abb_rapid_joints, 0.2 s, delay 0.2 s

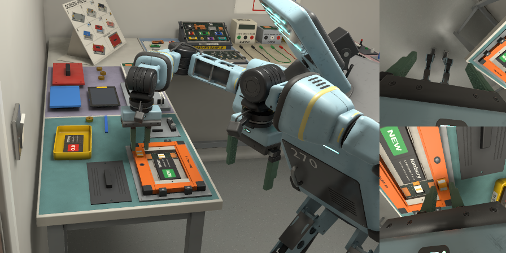R joints -40 107 79 113 97 -94 -28, 453 -389 57, 0 0 -100, 93 -37 0, 28. L joints 148 19 -87 100 -64 97 -97, 431 34 192, 0 0 -100, 0 -100 0, 110. Torso joints 336. Base. Camera 1082 621 713, -56 -70 -44, -80 59 8
T_ROB_R: MoveAbsJ [-40.0,107.0,79.0,112.9,97.1,-93.6,-28.5], vmax, fine, tool0;
T_ROB_R: g_MoveTo 27.5;
T_ROB_L: MoveAbsJ [147.8,19.0,-86.8,99.8,-63.7,96.8,-96.9], vmax, fine, tool0;
T_ROB_L: g_MoveTo 110.0;
Set_torso [335.8];
Set_base [0.0,0.0,0.0];

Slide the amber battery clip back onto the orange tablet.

T_ROB_R: MoveAbsJ [-41.4,106.6,77.4,113.6,95.6,-91.0,-28.4], vmax, fine, tool0;
